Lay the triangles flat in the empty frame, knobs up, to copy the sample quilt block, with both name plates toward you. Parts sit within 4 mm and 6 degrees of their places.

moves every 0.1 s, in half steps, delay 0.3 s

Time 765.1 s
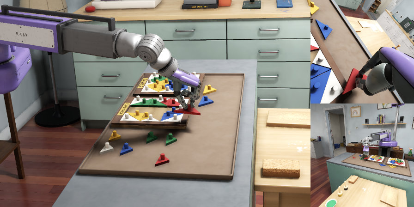C522 R515648630500600499592500539000t515539622i516562622m507533573r492529566l483531558e468597627

R463500571502422502500
R470500561502434502500
R477504546502450502500
R483510530502466502500
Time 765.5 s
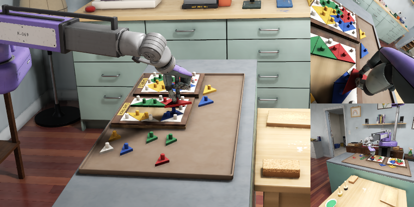C522 R507649646501600499553500585000t515539622i516562622m507533573r492529566l483531558e472597632

R488526517502482502500
R495536508502492502500
R498526502
hold
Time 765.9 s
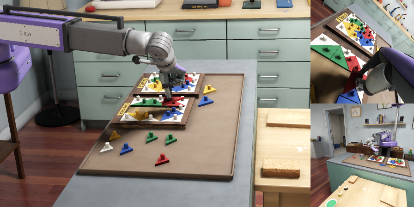C522 R503651653500600500528500596000t515539622i516562622m507533573r492529566l483531558e475599635

hold
Rt502509497i501494499r500501498
hold
R498500502500502500500
R498504502500504500500
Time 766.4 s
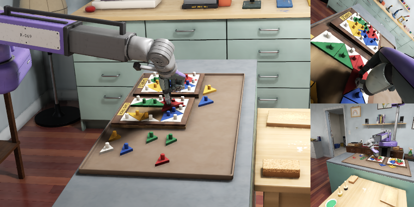C522 R503655654500600500527500596000t515539622i516562622m507533573r492529566l483531558e476602635

R498508500
R498508500
R498508500
R500508500
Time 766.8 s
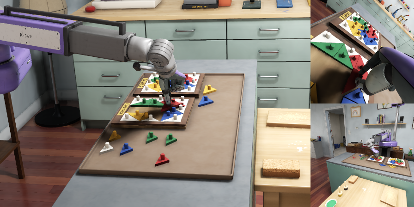C522 R503656654500600500529500596000t515539622i516562622m507533573r492529565l483531558e475603636

R506504501
R512502501
R510502501
hold
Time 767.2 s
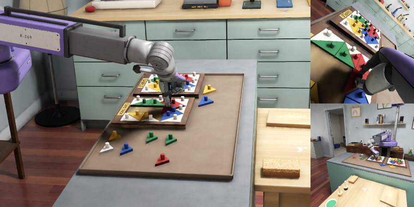C522 R503658654500600500529500596000t515539622i516562622m507533573r492529565l483531558e476605636

R498500500
hold
hold
hold
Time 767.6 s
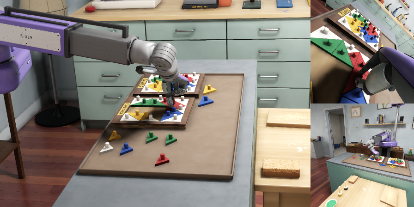C522 R505658654500600500529500596000t515540622i516562622m507533573r492529565l483531558e477605636

hold
R498498498500498498500
R500496496500496498500
R500498498500496500500
hold
R498500500
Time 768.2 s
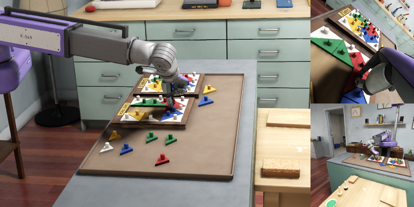C522 R505658654500600500528499596000t515540622i516562622m507533573r492529565l483531558e477605635

hold
hold
R498498500t500507497i500496499
R498496500t500502499i500499500r500500499
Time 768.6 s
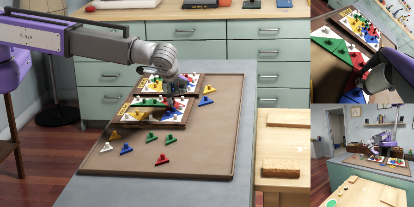C522 R505658654500600500527500596000t515540622i516562622m507533573r492529565l483531558e478605635

Rt500499500i500501500r500500501
R498498500r499500500
Rt500499500r500500499
Rt500499500i500501500r500500499
R500496500t500497500i499503500
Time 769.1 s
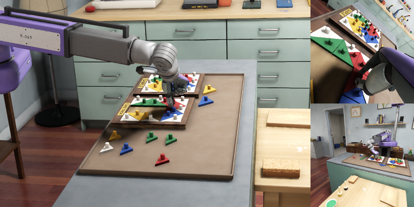C522 R505658654500600500527500596000t515538622i516563622m507533573r492529566l483531558e478605635

R500490502t500492500i499506501m500501504r500500503l500500502
R498476502t500492500i499504501m499502508r499501507
R500464502500502500500i500501500m499500508r499501507l500501508
R513466509500510500500m499501506r499502508
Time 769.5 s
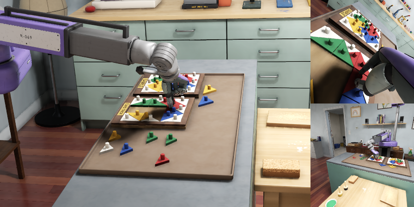C522 R505658654500600500527500596000t515536622i515565623m507533573r492529566l483531558e478605635

R528476519500522500500i500498500m500501505l500501507
R549488531500538500500l500501502
R568494543500552500500m500501503r500500502l500501502
R579498552500560498500m500501503l500501502
